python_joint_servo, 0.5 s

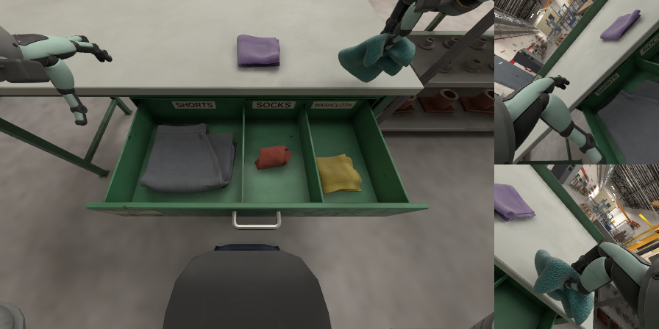R joints 78 77 -32 101 90 -91 68, 654 -309 335, 17 0 -99, 99 0 17, 8, tips 10 21 104, 18 41 105, 3 43 108. L joints 61 79 -4 135 114 -125 103, 491 266 336, 9 0 -100, -100 -2 -9, 81, tips 13 31 89, 18 -110 90, 3 -110 91. Torso joints 97. Base. Head 0 45. Camera 245 0 550, 42 0 -91, 0 -100 0
right.servo_j([1.370, 1.347, -0.557, 1.768, 1.570, -1.590, 1.180])
right.gripper.move(0.008)
right.move_thumb(0.010, 0.021, 0.104)
right.move_index(0.018, 0.041, 0.105)
right.move_middle(0.003, 0.043, 0.108)
left.servo_j([1.058, 1.379, -0.065, 2.355, 1.995, -2.180, 1.797])
left.gripper.move(0.081)
left.move_thumb(0.013, 0.031, 0.089)
left.move_index(0.018, -0.110, 0.090)
left.move_middle(0.003, -0.110, 0.091)
torso.move(0.097)
base.move(0.000, 0.000, 0.000)
head.move(-0.001, 0.785)

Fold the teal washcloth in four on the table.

right.servo_j([1.445, 1.165, -0.582, 1.502, 1.387, -1.476, 1.006])
right.gripper.move(0.000)
right.move_thumb(0.018, 0.064, 0.083)
right.move_index(0.014, 0.014, 0.088)
right.move_middle(0.005, 0.025, 0.097)
left.servo_j([1.057, 1.380, -0.063, 2.355, 1.996, -2.179, 1.797])
left.move_thumb(0.012, 0.032, 0.089)
left.move_middle(0.004, -0.110, 0.091)
